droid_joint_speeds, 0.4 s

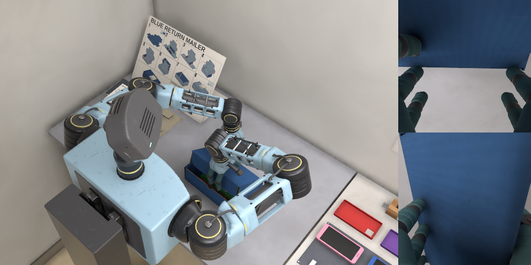R joints 93 17 -115 105 74 -67 -85, 424 -15 105, 20 0 -98, -98 3 -20, 89, tips 18 -54 133, 19 51 135, -19 51 136, -19 -54 133. L joints 75 15 -92 71 75 -78 -34, 536 43 90, 7 0 -100, 3 100 0, 98, tips 18 57 131, 19 -57 131, -19 -57 131, -19 57 131. Torso joints 804. Base. Camera -309 -546 1410, 48 43 -77, 66 -75 0

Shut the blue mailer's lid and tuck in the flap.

[-0.04, 0.00, 0.03, -0.09, 0.13, -0.02, -0.13, 0.13, 0.000, -0.029, -0.004, 0.000, 0.051, -0.007, 0.000, 0.053, -0.007, 0.000, -0.048, -0.002, 0.00, 0.00, 0.00, -0.01, 0.00, 0.00, -0.01, 0.25, -0.002, -0.002, 0.003, 0.000, 0.000, 0.000, 0.000, 0.000, 0.000, 0.000, 0.000, 0.000, 0.000, 0.000, 0.000, 0.000]
